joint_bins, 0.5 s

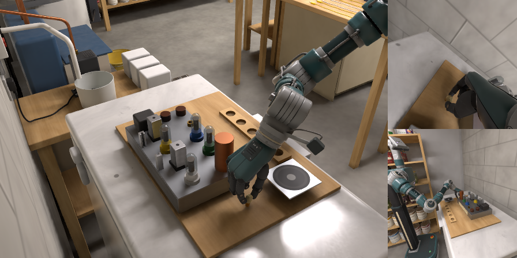R joints 43 18 -50 99 19 -84 42, 578 23 42, 1 1 -100, 98 18 1, 5, tips 15 31 124, 16 58 125, 6 44 72, -9 40 63, -21 39 57. Torso joints 713. Base. Camera 854 516 652, -25 -76 -60, -94 34 -4

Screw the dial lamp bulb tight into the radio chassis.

131 128 130 131 131 122 127 0 128 129 127 129 127 128 128 128 124 128 128 124 128 128 125 128 128 128 128
